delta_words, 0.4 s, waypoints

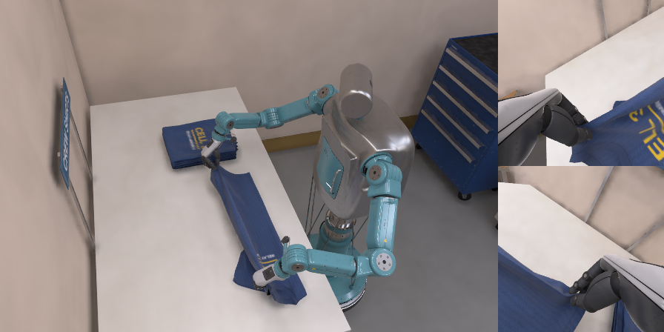R -107 1319 1339, 22 96 -15, -92 16 -35, 0, tips 13 35 125, 25 45 124, 4 50 126. L 103 1314 764, 6 96 26, 93 -15 34, 0, tips 14 -34 125, 20 -49 125, 4 -49 125. Base. Camera 2258, 3 70 72, 100 -4 0

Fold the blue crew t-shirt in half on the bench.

R left 29 down 25 near 11 tipaway 4 tipleft 1t504523492i495491496m501493496 L left 30 down 26 near 10 tipnear 4 cw 1 tipright 2t504476492i500514494m501507496
